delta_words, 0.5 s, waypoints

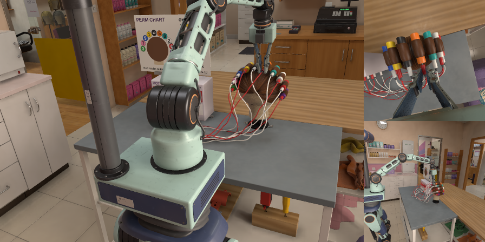R 311 394 1288, 7 99 15, 89 0 -45, 12. Base. Camera 702, -3 43 90, 100 8 0

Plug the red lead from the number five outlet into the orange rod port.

R right 7 up 1 away 12 tipaway 1 tipright 1 close 11 B500500500
